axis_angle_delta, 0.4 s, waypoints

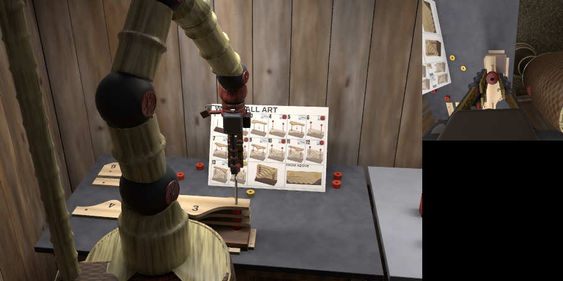R 381 -203 261, 0 0 -100, -99 15 0, 27. Camera -888 -145 1015, 88 1 -47, -2 -100 -4

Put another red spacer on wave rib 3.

position: 0.0 0.0 -0.7; rotation: 0.73 0.05 -0.68 0.1; gripper: 1.6
